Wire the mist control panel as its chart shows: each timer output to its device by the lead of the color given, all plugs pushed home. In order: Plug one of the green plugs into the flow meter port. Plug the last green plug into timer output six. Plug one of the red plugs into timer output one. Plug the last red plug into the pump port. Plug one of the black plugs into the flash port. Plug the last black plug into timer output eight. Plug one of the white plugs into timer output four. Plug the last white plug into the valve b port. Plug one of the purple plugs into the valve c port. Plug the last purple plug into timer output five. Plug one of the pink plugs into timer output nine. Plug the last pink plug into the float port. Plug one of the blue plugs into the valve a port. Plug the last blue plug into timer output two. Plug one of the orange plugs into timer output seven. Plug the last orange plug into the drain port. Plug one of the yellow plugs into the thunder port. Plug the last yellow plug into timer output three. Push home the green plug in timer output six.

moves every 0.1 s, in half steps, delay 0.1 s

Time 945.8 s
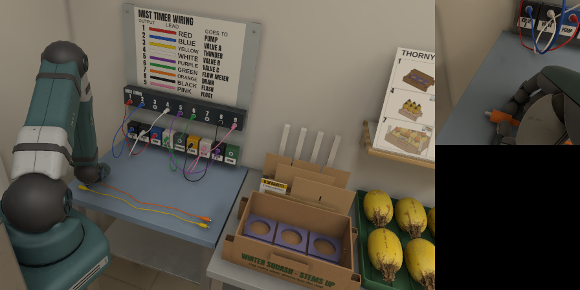C530 R401690491453585525547500588001t518534606i519557608m507544568e416560441

R499490496498504505500m500500497
R497476492495508508500
R500460489490514512500m500501498
R508448486487520516500
R528444490487524516500
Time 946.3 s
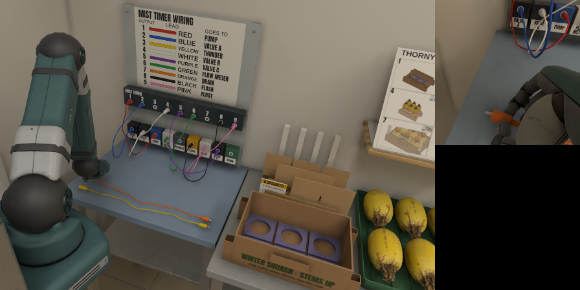C530 R401682489448582524556511582002t518534606i518557608m507545564e417551435

R548444497488528515500t501508496
R565448504490532514500t500508496m500500499
R579450507491532512500t501509495i502491495
R586452507491532510500t501511494i502489494
R588450508491534512500t501513493i503488493
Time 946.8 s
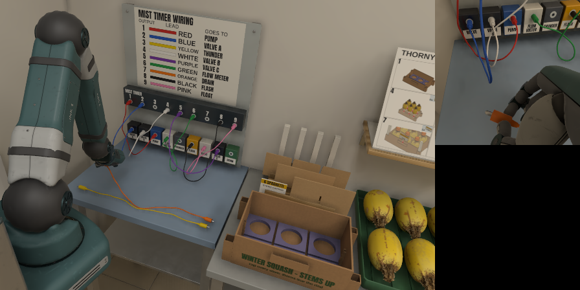C530 R419667490446578533575526561002t518534606i518557608m507545563e426538423

R588450508493534511500t501515492i503486491
R588450508493534511500t501516491i503485490
R589450510493534511500t502517490i504484489
R591448510493532511500
R590448508493532511500
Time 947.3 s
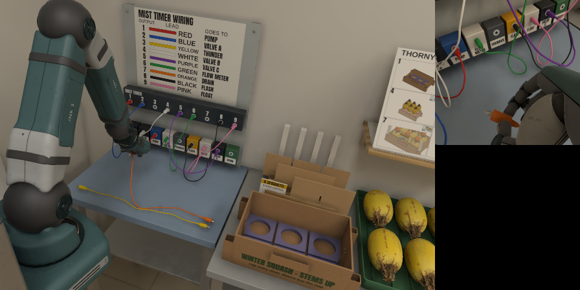C530 R440655493449574544586537535001t518535606i518557608m507545562e432532413

R593448509495534510500
R593448509495534510500
R593448509496534512500
R593448509496534512500
R593446509495532510500
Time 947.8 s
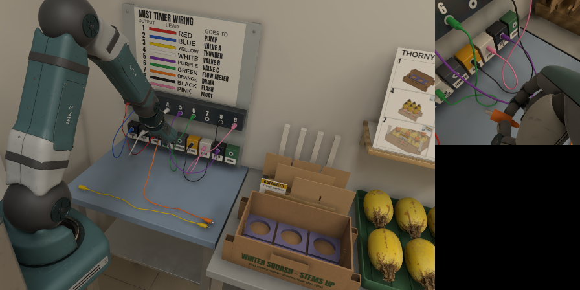C530 R466639496458571557587550502001t518535606i518557608m507545562e438528404

R593448509495532510500
R591452511496532512500
R589468527498530511500
R582490545498526511500
R562520558497520510500
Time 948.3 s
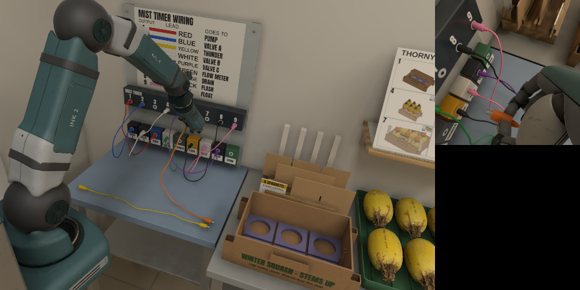C530 R488628502467569564579558478001t518535606i518557608m507545562e443530405

R543542565498512507500
R530544564499508504500
R521536558499506504500
R515522548
R510510535
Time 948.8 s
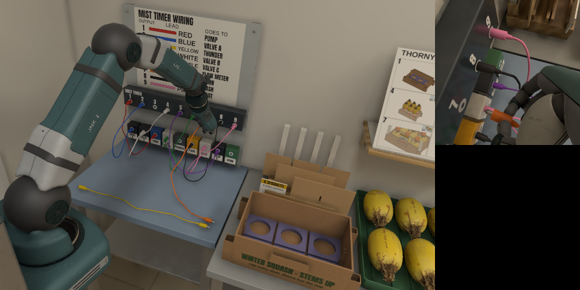C530 R498638519469569566572562469001t518535606i518557608m507545562e453543421

R506502517
Rt501515491i503485490
R500500500t500511494i502489493m500501499
Rt500507497i501492496
hold
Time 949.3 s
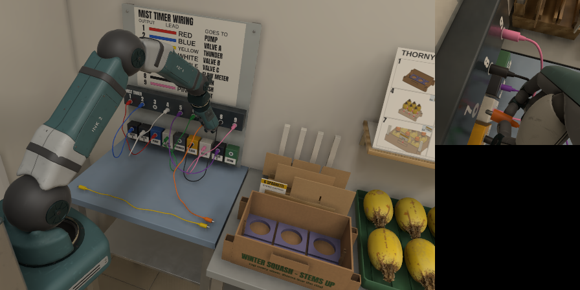C530 R499638522469568566572562469002t518535606i518557608m507545562e454546424

R499498503497502503500
R499494509490504508500m500499501
R499492515488506509500
R501496515
R502500510498500501500t501508496i502492495
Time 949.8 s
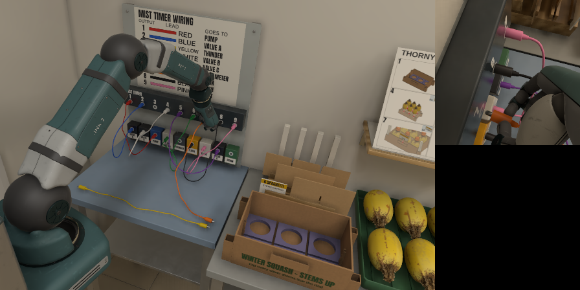C530 R499638524468571563568564463002t518534606i518557608m507545562e455550427

R503498508t501507496
R503500508
R503500508500500500500t500509495i501491494
R502498506t501511494i502489493
R504498505501504502500t502513493i503487492
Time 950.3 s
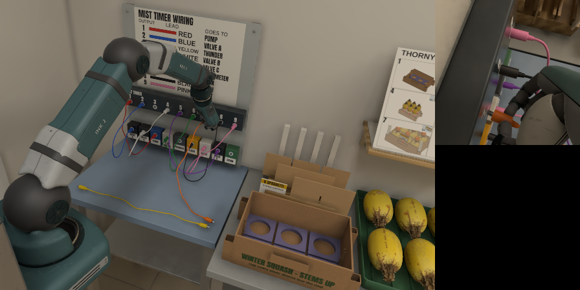C530 R500638526467571562568564463001t517535606i519557608m507545563e456551428

R506498504503506501500t502514492i503486491
R505498502503508501500t503517491i502483490
R504500501501506502500t504518490i504483489
R505500502
hold
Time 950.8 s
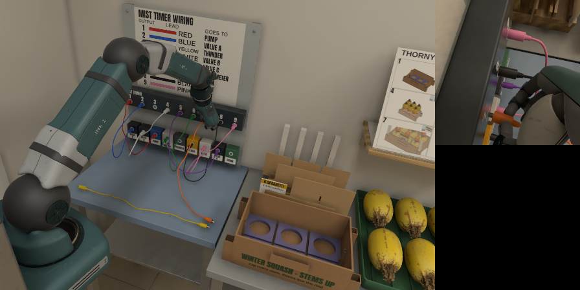C530 R500637526470570565565565460001t516535606i518557608m507545563e456551428

hold
R506500504
R507500508
R509500512
R509502514
R510500516
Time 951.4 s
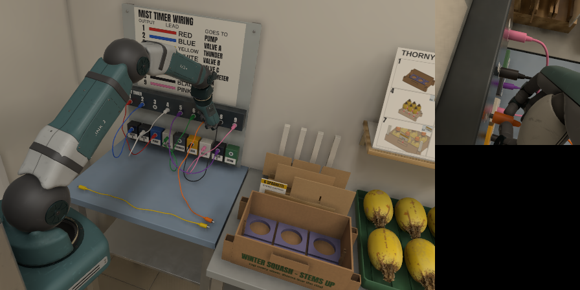C530 R501637527470570564565565460001t515535606i518557608m507545563e456553429

R511502517
hold
hold
hold
R503500503
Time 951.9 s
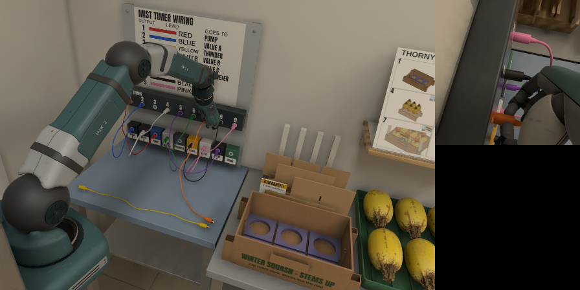C530 R501637528470570565565565460001t514535606i518557608m507545563e457554430

R502500499t505518490i504482488
Rt505513493i503487492m500500503
R502502499t504504499i501497497m500499506
Rt503497501i500505499m499499511
Rt502496502i499506500
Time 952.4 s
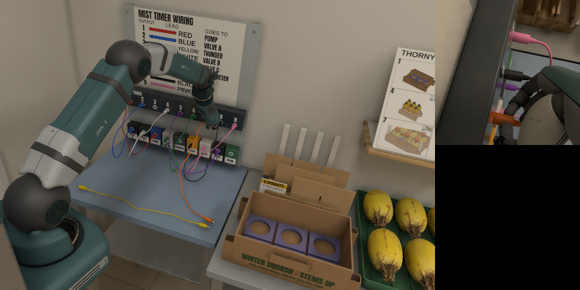C530 R501637527470570565565565461002t516534606i518558607m506543569e456553429

Rt502496501i499506500m500500505
R502500499t501498499i499504500
Rt500500499
R501500496i500502500
R496500482500502500500
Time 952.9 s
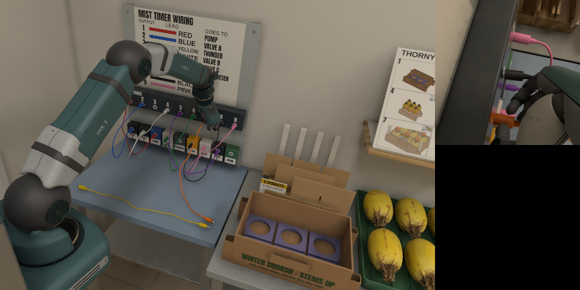C530 R501637528470570565565565460008t518531606i518564607m506543574e456553429

R492498467
R493488458500502500500
R496476453i500499501
R493462445499496498500i500498500
R487452435498488494500
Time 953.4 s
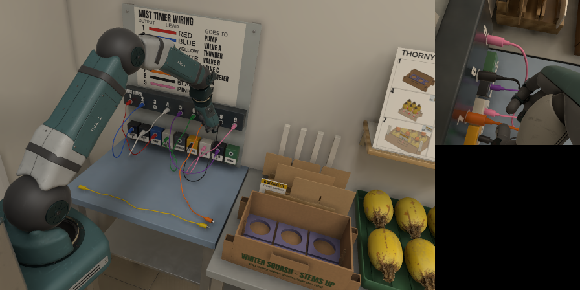C530 R500632516471570565566564460008t517531606i518564608m506543574e453543420

R483446423497478491500
R481452420494472489500t500499500i500501500
R489476429493470488500
R498504441493466488500
R506524451493466486500t500499500
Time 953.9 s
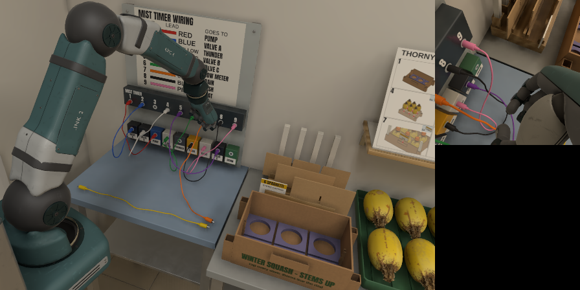C530 R496624497464575555579556475009t517530606i518564608m506543574e448532406

R510534456493466486500
R510536458493466486500
R510536458493466486500
R511536455493466486500
R511536455493466486500
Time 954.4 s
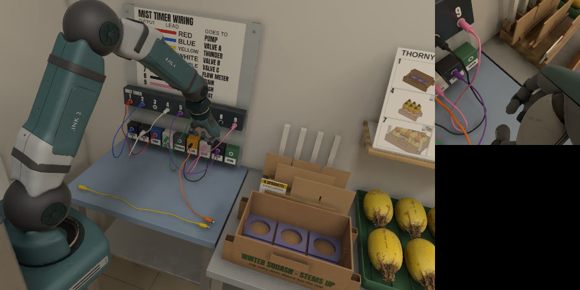C530 R498633484460584537590544500009t517530606i518564608m506543574e448530402

R510536458493468486500
R510536458493468486500
R510536458493466486500
R508536459491466486500
R508536457491468486500
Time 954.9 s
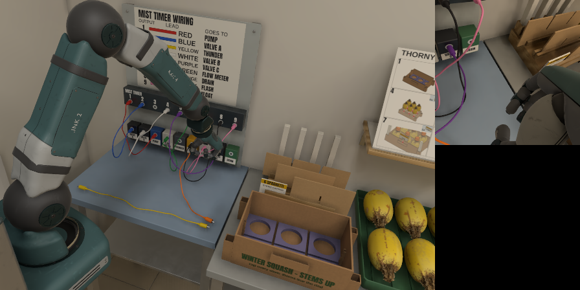C530 R501645471464592516591531529009t517530606i518564608m506543574e451530401

R510536456490468484500
R508536459490468484500
R508536459490468484500
R508536459490468484500
R508534457490468484500
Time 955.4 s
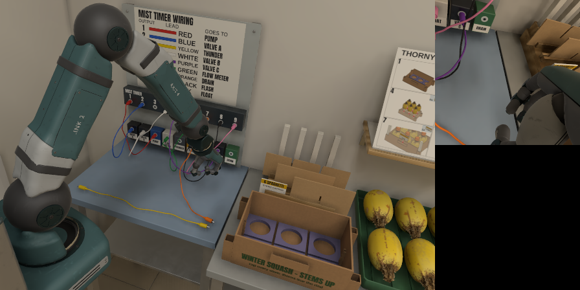C530 R503654460474597500583522551009t517530606i518564608m506543574e454531400

R508536457488468485500
R506538457488468485500
R508536459488468485500
R508536457488468485500
R506536457488468485500
